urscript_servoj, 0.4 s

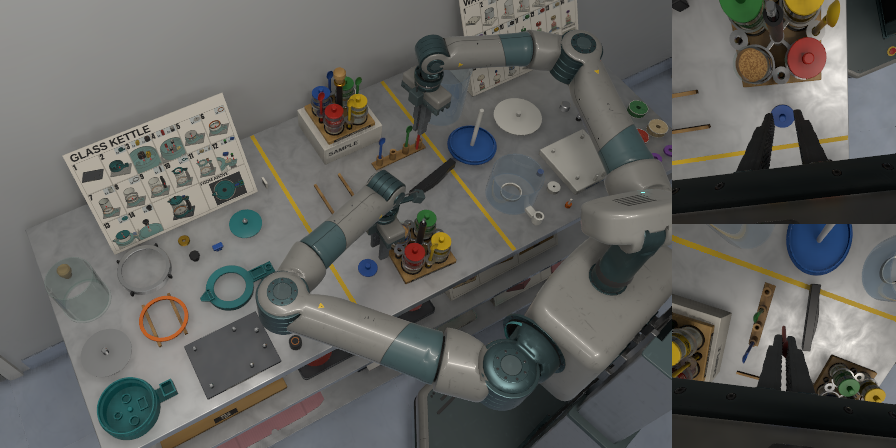R joints 99 34 -92 88 -82 93 -31, 664 -194 964, -1 0 -100, -100 7 1, 6. L joints 92 32 -92 119 -89 88 -19, 507 107 883, -1 0 -100, -97 26 1, 30. Torso joints 629. Base. Camera 12 711 2291, 38 -35 -86, -68 -73 0
servoj([1.7321, 0.5888, -1.6097, 1.5434, -1.4350, 1.6219, -0.5447]) # right
rq_move(242) # right
servoj([1.5991, 0.5667, -1.6089, 2.0718, -1.5581, 1.5346, -0.3302]) # left
rq_move(196) # left
set_torso([0.629])
set_base([0.000, 0.000, 0.0000])

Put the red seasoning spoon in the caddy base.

servoj([1.7349, 0.5884, -1.6088, 1.5426, -1.4332, 1.6247, -0.5447]) # right
rq_move(255) # right
servoj([1.5501, 0.6119, -1.6704, 2.0530, -1.6402, 1.4837, -0.3743]) # left
set_torso([0.627])
set_base([0.000, 0.000, 0.0001])
